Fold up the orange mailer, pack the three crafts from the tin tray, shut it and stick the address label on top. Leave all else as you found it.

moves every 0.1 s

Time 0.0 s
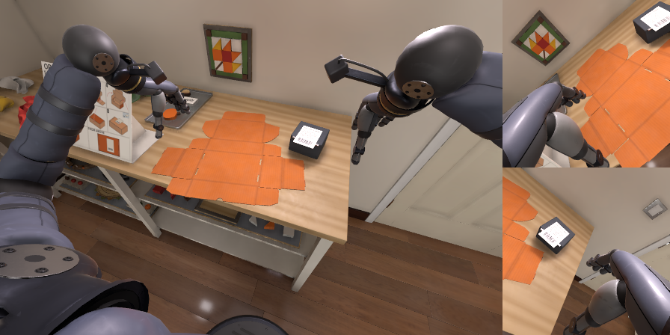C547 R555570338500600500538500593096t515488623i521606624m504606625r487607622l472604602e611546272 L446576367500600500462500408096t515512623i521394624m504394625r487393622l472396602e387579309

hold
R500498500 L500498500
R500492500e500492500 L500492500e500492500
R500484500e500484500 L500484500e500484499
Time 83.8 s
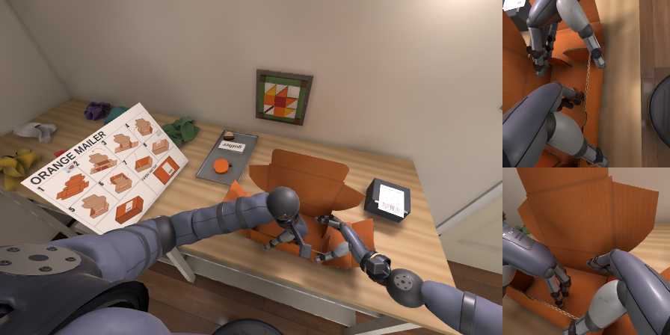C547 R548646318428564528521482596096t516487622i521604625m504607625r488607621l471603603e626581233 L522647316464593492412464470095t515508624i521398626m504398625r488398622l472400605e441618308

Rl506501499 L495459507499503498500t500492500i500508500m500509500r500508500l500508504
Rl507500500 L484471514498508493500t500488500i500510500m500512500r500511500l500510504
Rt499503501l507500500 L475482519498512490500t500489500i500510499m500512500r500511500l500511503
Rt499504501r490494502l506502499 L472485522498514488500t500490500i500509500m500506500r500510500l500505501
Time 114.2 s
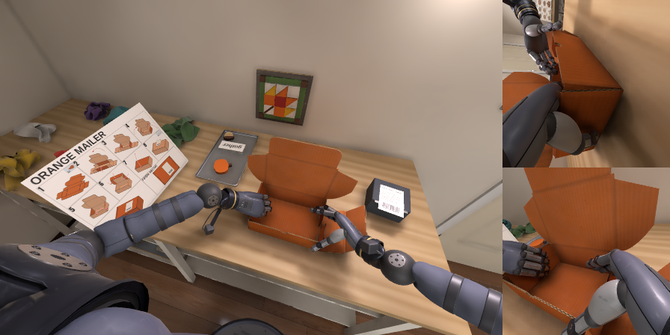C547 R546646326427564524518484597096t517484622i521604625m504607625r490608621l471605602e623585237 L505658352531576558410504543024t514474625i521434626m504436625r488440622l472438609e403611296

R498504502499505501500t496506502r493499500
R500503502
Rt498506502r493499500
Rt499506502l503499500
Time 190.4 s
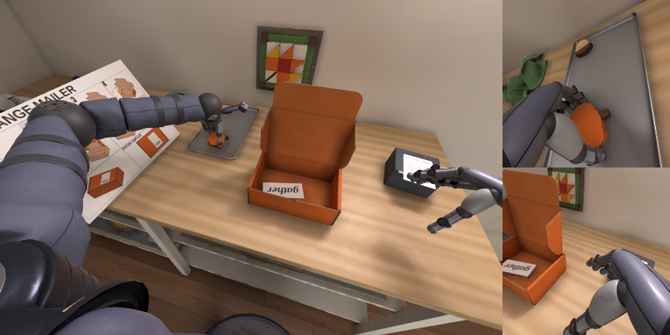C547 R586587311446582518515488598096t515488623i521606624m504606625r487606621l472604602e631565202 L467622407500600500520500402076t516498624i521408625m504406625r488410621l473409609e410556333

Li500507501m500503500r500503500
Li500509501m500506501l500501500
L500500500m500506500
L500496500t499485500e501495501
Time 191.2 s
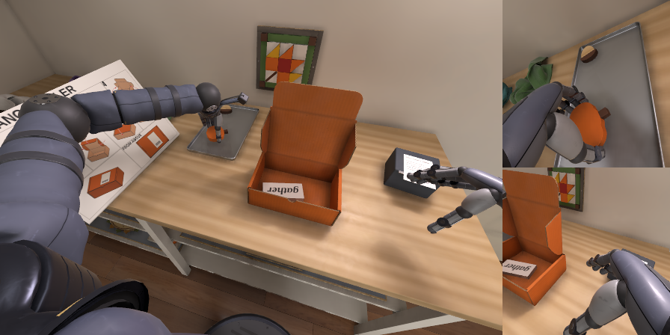C547 R586587311446582518515488598096t515488623i521606624m504606625r487606621l472604602e631565202 L467615406500600500521500402074t516497624i521409626m504406625r487410621l473411609e409552332

L501492500
hold
hold
L497490490
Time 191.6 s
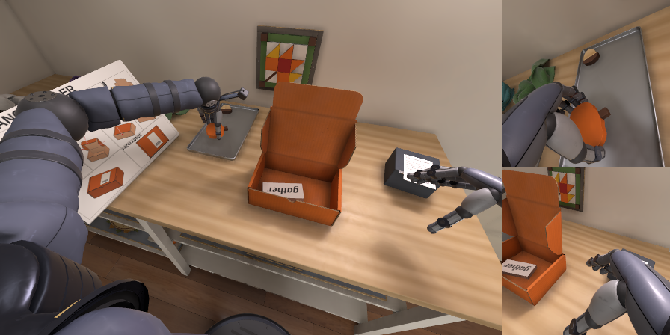C547 R586587311446582518515488598096t515488623i521606624m504606625r487606621l472604602e631565202 L467611406500600500520500402074t515497624i521409625m504406625r487410621l473411609e409551332

L493479480500501500500t498484499r500504501
L490473474
L490474472e479488486
L490477471499501500500r501503500
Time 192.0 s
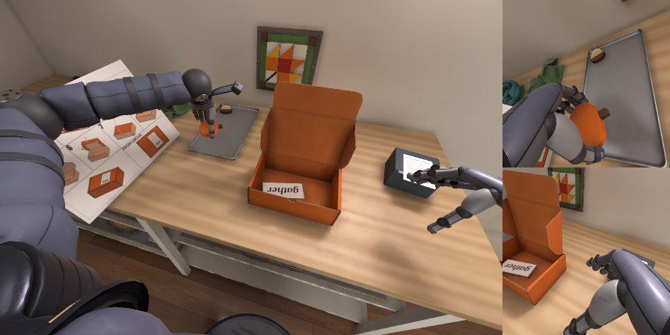C547 R586587311446582518515488598096t515488623i521606624m504606625r487606621l472604602e631565202 L463601396500600500520501402074t514497624i521409625m504406625r487410622l473411609e400548327

L491482468499502500500
L493489463500502500500
L497493458500502500500
L502496452499503500500
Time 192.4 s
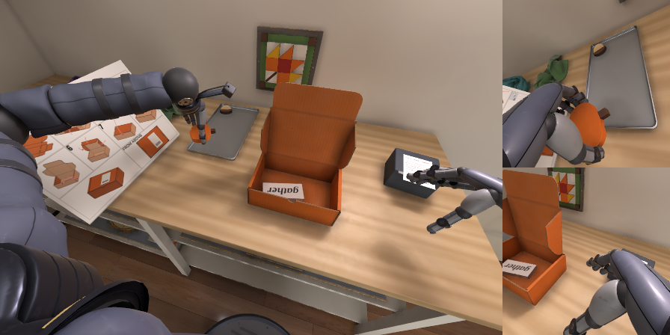C547 R586587311446582518515488598096t515488623i521606624m504606625r487606621l472604602e631565202 L460596380500600501517501401074t514497624i521409625m504406625r488410622l473411609e391547320

L507497447499503500500t500484500
L513497446499503500500e495495494
L517498448499503500500e500494500
L521498454499504500500
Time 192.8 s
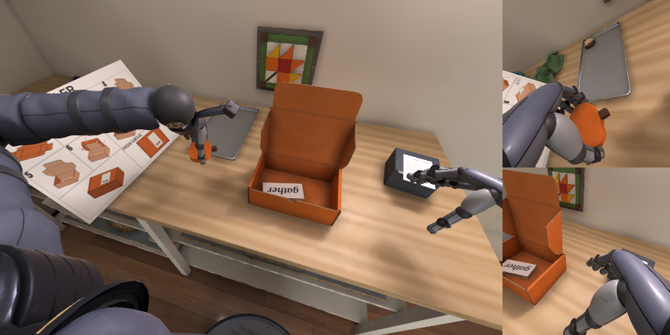C547 R586587311446582518515488598096t515488623i521606624m504606625r487606621l472604602e631565202 L465594357500600501512501401074t514497624i521409625m504406625r488410622l473411609e388546317

L525499462499504501500
L531499469499503501500
L538499474499504500500
L544499477499504500500
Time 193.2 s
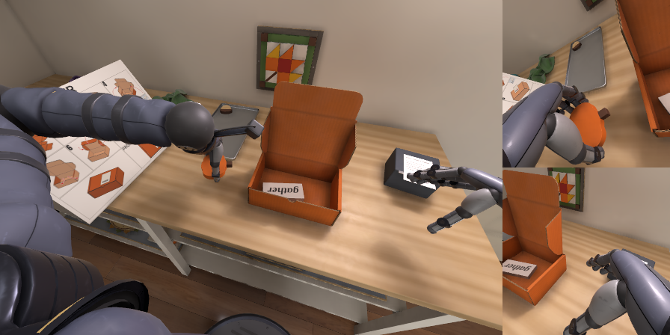C547 R586587311446582518515488598096t515488623i521606624m504606625r487606621l472604602e631565202 L478593343500600501507501400074t514497624i521409625m504406625r488410622l473411609e399543326

L547499477499504500500e554490530
L548499479499504500500t501483500e556489526
L548499483500504500500e556493521
L550502492500505500500e554499516
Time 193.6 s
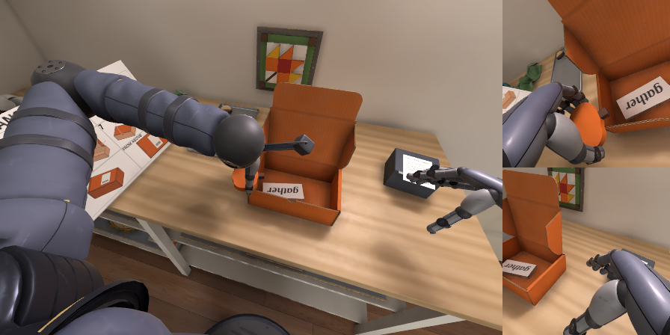C547 R586587311446582518515488598096t515488623i521606624m504606625r487606621l472604602e631565202 L499593333499600500501500400074t515496624i521409625m504406625r488410622l473411609e424540337

L552505503500505499500e549502511
L548508514500504499500e541502506
L539514523
L525525527500501499500
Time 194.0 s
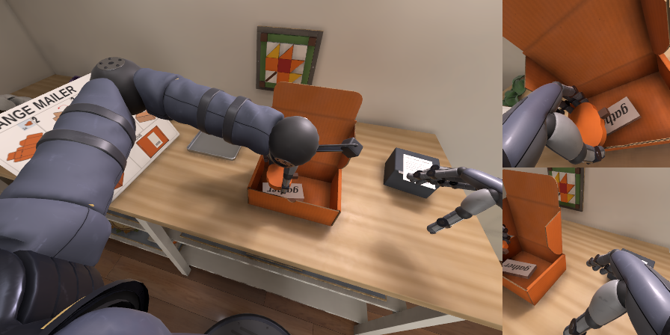C547 R586587311446582518515488598096t515488623i521606624m504606625r487606621l472604602e631565202 L519597338499600500495500400074t515496624i521409625m504406625r488410622l473411609e442541340

L512535526
L503536516
L500530506
L499523501e502510500
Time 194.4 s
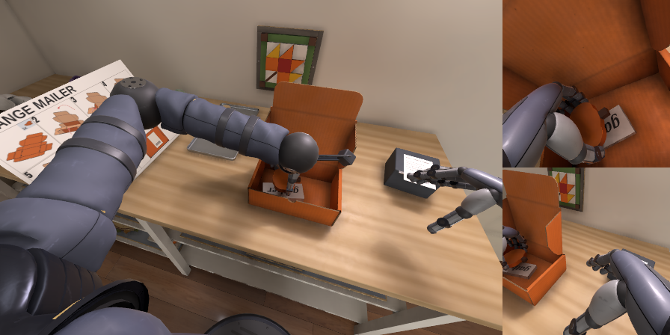C547 R586587311446582518515488598096t515488623i521606624m504606625r487606621l472604602e631565202 L523610345500600499495499400074t515496624i521409625m504406625r488410622l473411609e445550341

L499518500
L499513500
L499509501
L499506501
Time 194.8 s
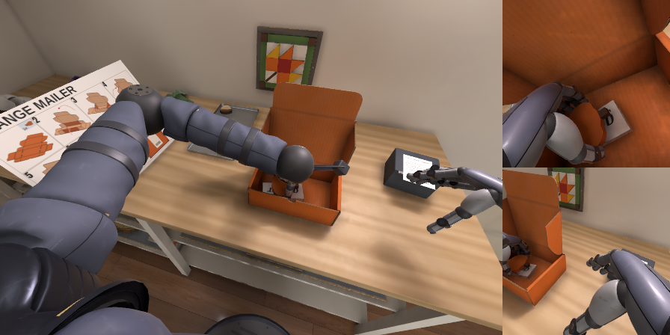C547 R586587311446582518515488598096t515488623i521606624m504606625r487606621l472604602e631565202 L523618345500600500495500400074t515496624i521409625m504406625r488410622l473411609e445553341

L499504500
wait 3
Lt499492500i500504500m501502500r500501500
Lt499500500i500500501m500500501r500500501
Lt500501500i500498500m500499500r500498500l500498500
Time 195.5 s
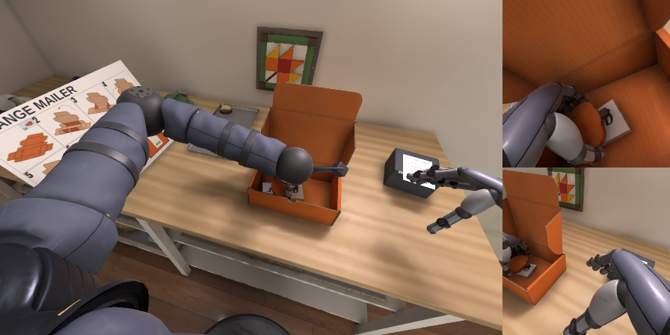C547 R586587311446582518515488598096t515488623i521606624m504606625r487606621l472604602e631565202 L523619345500600500495500400076t515497624i521408625m504405625r488409622l473411609e445553341

Lt500503500i500497500m500497500r500497500l500497499
Lt500503500i500496500m500496500r500496500l500496499
Lt500507500i500495500m500495500r500494500l500492497
Lt500505500i500498500m500499500
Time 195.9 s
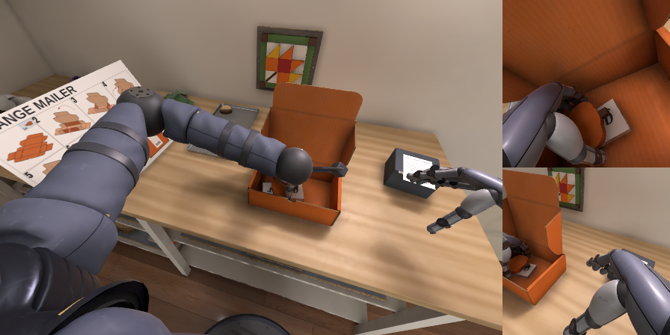C547 R586587311446582518515488598096t515488623i521606624m504606625r487606621l472604602e631565202 L523619345500600500495500400087t515503624i521402626m504400625r487404622l473404606e445554341

Lm500501500
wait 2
L500499500l499499500
L500498500
L500486500
